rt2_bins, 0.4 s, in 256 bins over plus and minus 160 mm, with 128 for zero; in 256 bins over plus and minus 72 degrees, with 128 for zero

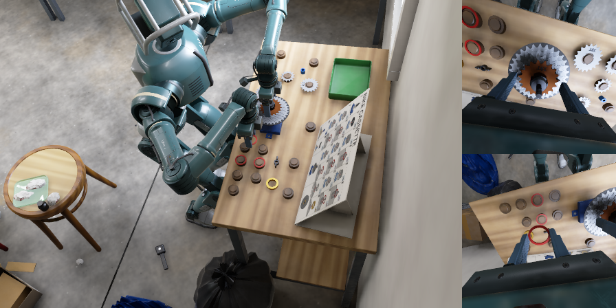R 358 -198 184, -1 0 -100, -3 100 0, 41. L 376 1 126, 1 0 -100, -3 100 0, 87. Base. Camera 691 -1012 1462, -25 48 -84, 95 27 -13

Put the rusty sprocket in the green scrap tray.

0 128 128 128 128 128 128 182 128 128 125 128 128 128 54 128 128 128
